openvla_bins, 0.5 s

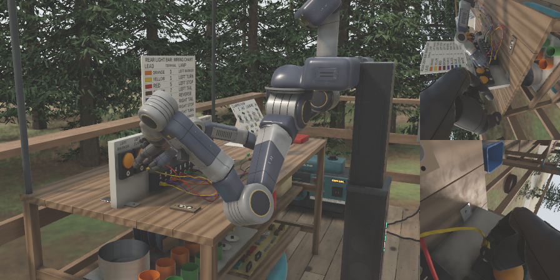R -225 111 1558, -62 48 62, -44 43 -79, 0, tips 17 37 123, 16 58 125, 7 45 62, -10 43 56, -22 42 50. L -178 58 1056, -63 62 46, -47 18 -87, 13, tips 15 -27 124, 15 -67 126, 6 -44 74, -10 -41 66, -21 -39 59. Base. Camera 556, 0 -98 -20

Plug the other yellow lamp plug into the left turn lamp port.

127 128 129 128 128 128 0 126 116 134 125 139 134 128 128 128 128 128 128 128 128 128 128 128 128 128 128 128 34 128 128 128 128 128 128 128 128 128 128 128 128 128 128 128 128 128 128
